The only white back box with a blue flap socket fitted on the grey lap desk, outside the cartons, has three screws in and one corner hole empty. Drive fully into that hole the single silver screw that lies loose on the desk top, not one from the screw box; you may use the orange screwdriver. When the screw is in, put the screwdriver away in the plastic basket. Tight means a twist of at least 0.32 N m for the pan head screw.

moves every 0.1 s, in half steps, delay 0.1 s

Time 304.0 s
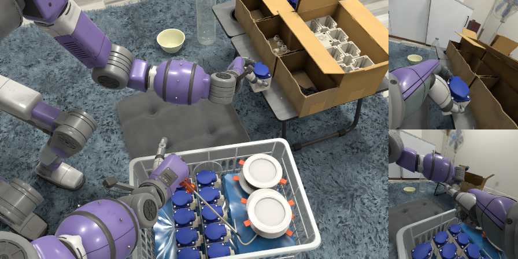C555 R474707361492590542568474569000t571593579i522536564m505535557r488535559e431623279 L542713449575561525531500405064t516495625i521420625m504412626r488417621e442671419

R500508502495496497500
hold
hold
hold
L506504499
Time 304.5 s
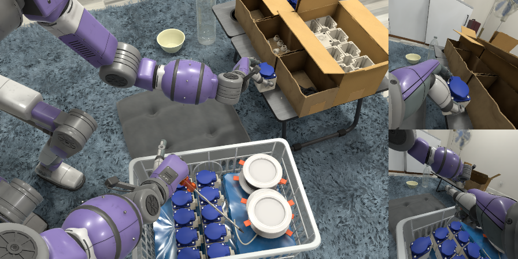C555 R474709362492592539565475572000t571593579i522536564m505535557r488535559e431623280 L544714449575561525531500405064t516495625i521420625m504412626r488417621e444670419

L510506500
L512506503
L508506502
L504508499
L502506498
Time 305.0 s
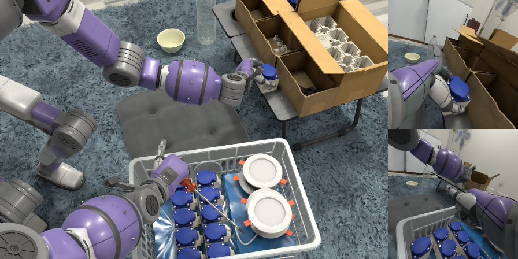C555 R474709362492592539565475571000t571593579i522536564m505535557r488535559e431623280 L547716450575561525531500405064t516495625i521420625m504412626r488417621e447669419

L502506500
hold
L500504500
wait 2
Lt500480499i500511499m500506500r500502500
Lt500501500i500501500m500501500r499500500
Li500499500m500499500r500499500
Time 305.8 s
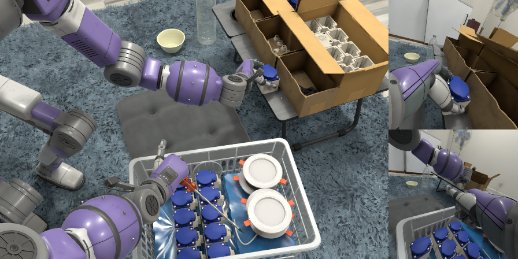C555 R474709362492592539565475571000t571593579i522536564m505535557r488535559e431623280 L547717450575561525531501405066t516496624i521420625m504411626r488417621e448669418

Lt500501500i500498500m500498500r500498500
Lt500501500i500498500m500498500r501497500
Lt500502500i500497500m500497500r500496500
Lt500506500i500488500m500492500r500489500
Lt500510500i500482500m500487500r500488500
Li499486501r500486500
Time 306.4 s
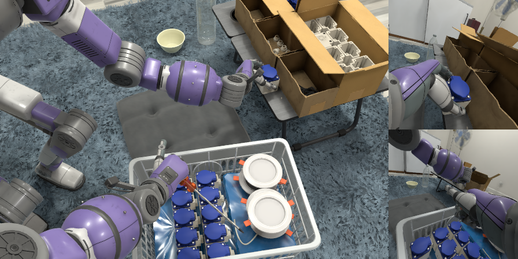C555 R474709362492592539565475571000t571593579i522536564m505535557r488535559e431623280 L547717450575561525531500405080t516502624i521410626m504404626r488408621e448669418

Lt499504499m500495499r500492500
Lt499501500i500498500m500500499
Lm500501500r500499500
hold
hold
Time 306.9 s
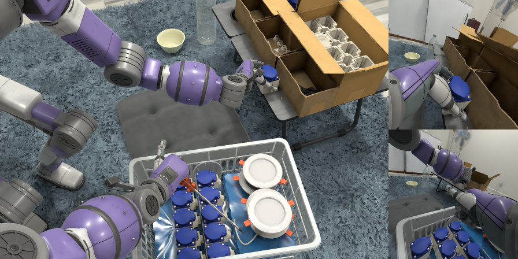C555 R474709362492592539565475571000t571593579i522536564m505535557r488535559e431623280 L547717450575561525531500405096t515509624i521399626m504397625r488398621e448669418

L485494495
L468486489
L456478486
L452474485
L443464488
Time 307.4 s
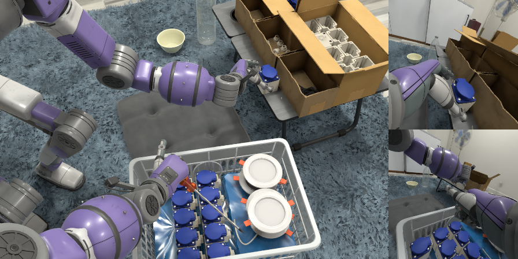C555 R474709362492592539565475571000t571593579i522536564m505535557r488535559e431623280 L540714447575561525531500405096t515509624i521398626m504398625r488398621e437673419

L441450491e437514515
L437436497e438510523
L436428500e441504536
L434424504e445498543
L434424504e449496536
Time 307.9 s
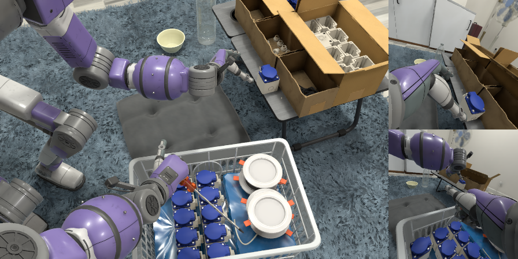C555 R474709362492592539565475571000t571593579i522536564m505535557r488535559e431623280 L523698446575561524531500405096t515509624i521398626m504398625r488398621e421675427

L438428503e454496523
L440430503e460496516
L454446502e471498512
L469464501e482498506
L484482500e491498502
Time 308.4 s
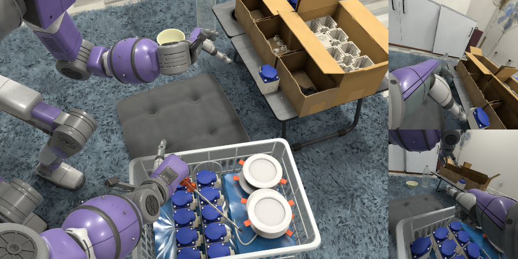C555 R474709362492592539565475571000t571593579i522536564m505535557r488535559e431623280 L508681447575561524531500405096t515509624i521398626m504398625r488398621e411674431

hold
hold
hold
R500520500
R500540500
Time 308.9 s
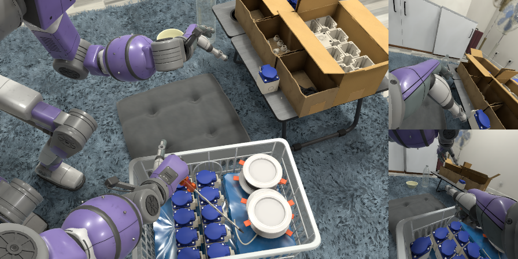C555 R474711362492592539565475571000t571593579i522536564m505535557r488535559e431624280 L507680447575561525531500405096t515509624i521398626m504398625r488398621e411674431

R500556502
R500560500
R500564500
R500564500
R500562502
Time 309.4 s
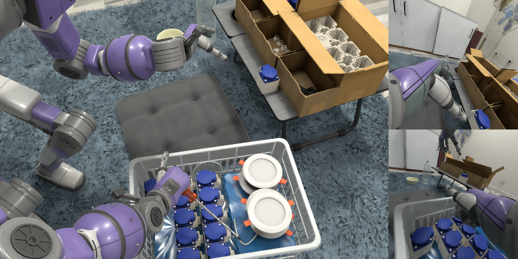C555 R474726362492592539565475571000t571593579i522536564m505535557r488535559e430635288 L507680447575561525531500405096t515509624i521398626m504398625r488398621e411674431

R500558500
R502546500
R502532500
R500524500
R500520500
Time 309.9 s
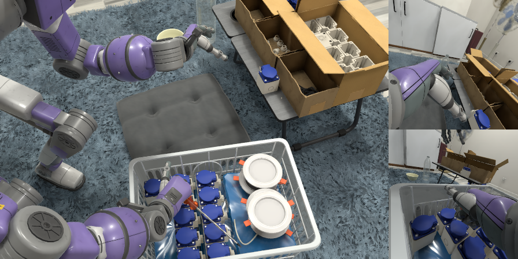C555 R474738362492592539565475572000t571593579i522536564m505535557r488535559e429643296 L507680447575561525531500405096t515509624i521398626m504398625r488398621e411674431

R500510498
hold
R500500500
hold
Rt496502501i500502496m500503497
Ri500505508m500503512r501503510
Rt493503500i500519530m500515537r501518534
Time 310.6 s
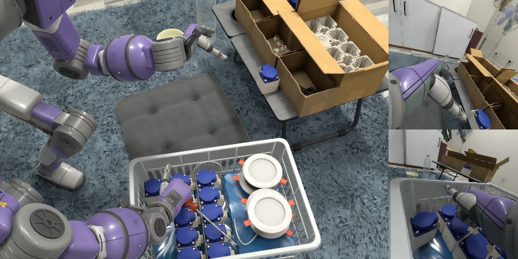C555 R474739362492592539565475571000t572592580i522536564m505535557r488535560e428644297 L507680447575561525531500405096t515509624i521398626m504398625r488398621e411674431

Ri501538538m500544551r499537543
Ri502542529m501548540r499540533
Ri501529512m500532517r498529514
Ri501518503m499513503r499513503
Ri500504501m500504500
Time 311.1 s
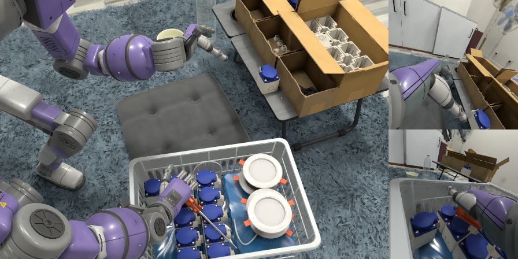C555 R474739362492592539565475571000t564595579i523580605m505581611r487576606e428644296 L507680447575561525531500405096t515509624i521398626m504398625r488398621e411674431

Ri500499500r500501500
hold
hold
Ri500499500
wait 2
R502482502
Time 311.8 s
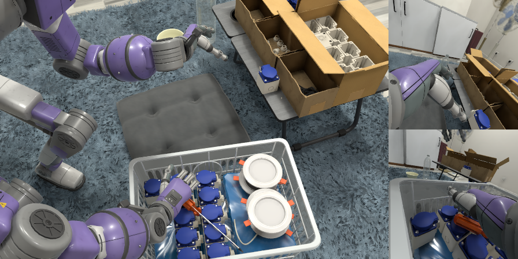C555 R474739362492592539565475571000t564595579i523581605m505584611r487579606e428644296 L507680447575561525531500405096t515509624i521398626m504398625r488398621e411674431

R502462502
R503444503
R502434502
R502418500
R497408495
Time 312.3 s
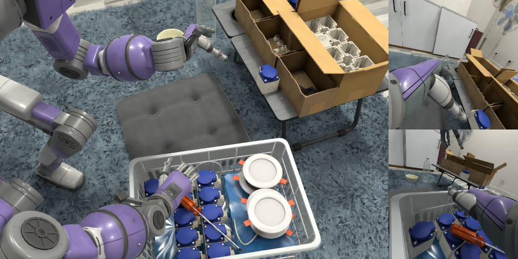C555 R474727362493592539565475571000t564595579i523581605m505584611r487579606e431634287 L507680447575561525531500405096t515509624i521398626m504398625r488398621e411674431

R494400489502500500500
R488402479
R484404470
R481412463
R479416456
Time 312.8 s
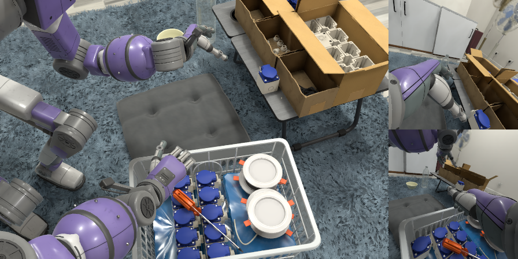C555 R472701357493592539566475571000t564595579i523581605m505584611r487579606e428614272 L507680447575561525531500405096t515509624i521398626m504398625r488398621e411674431

R479420456
R483438468
R490458479
R494480489
R499494496
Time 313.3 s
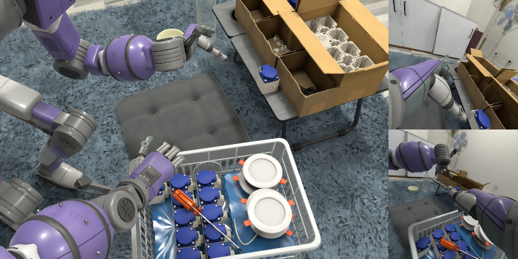C555 R467684349493592539566475571000t564595579i523581605m505584611r487579606e424600265 L507680447575561525531500405096t515509624i521398626m504398625r488398621e411674431

hold
hold
R500500500
hold
hold
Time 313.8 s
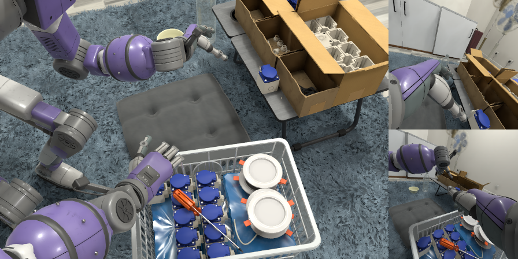C555 R467684348492592539566475571000t564595579i523581605m505584611r487579606e424599266 L507680447575561525531500405096t515509624i521398626m504398625r488398621e411674431

hold
hold
hold
hold
hold
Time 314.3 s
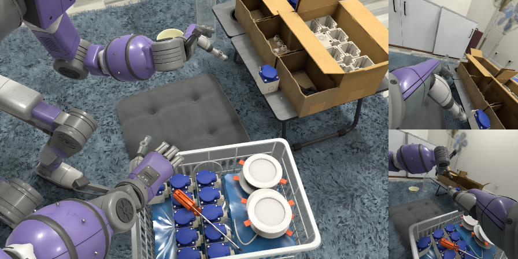C555 R467684348492592539566475571000t564595579i523581605m505584611r487579606e424599266 L507680447575561525531500405096t515509624i521398626m504398625r488398621e411674431

done
